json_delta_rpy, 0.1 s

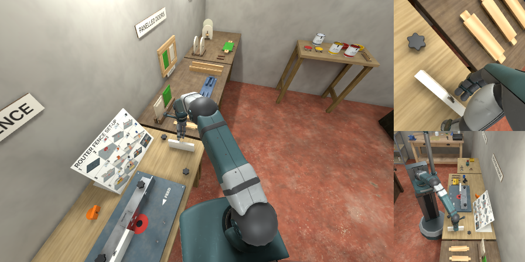R 614 165 124, -62 22 -76, 69 -32 -65, 47, tips 15 16 124, 21 78 125, 4 78 125. Base. Camera 16 160 925, 61 -11 -78, -17 -99 0

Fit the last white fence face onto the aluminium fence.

{"arm": {"grip": 0.50}}
